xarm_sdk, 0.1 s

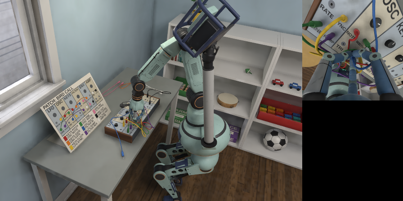R 319 102 823, 1 0 -100, -3 -100 0, 5, tips 0 -10 143, 10 2 142, -10 7 143. Base. Camera 155 1247 1787, 6 -81 -58, -99 -12 7
arm.set_servo_cartesian([319.2, 102.0, 822.8, 179.9, -0.5, -1.7])
arm.set_gripper_position(31)
arm.move_thumb(0.0, -9.6, 143.2)
arm.move_index(10.0, 2.3, 142.5)
arm.move_middle(-9.9, 6.6, 143.3)
base.move(0.0, 0.0, 0.0)

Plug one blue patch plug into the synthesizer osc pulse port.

arm.set_servo_cartesian([317.9, 103.2, 811.7, 180.0, -0.3, -1.6])
arm.set_gripper_position(39)
arm.move_thumb(0.0, 6.6, 133.3)
arm.move_index(-11.9, -6.5, 127.4)
arm.move_middle(12.0, -7.5, 127.0)
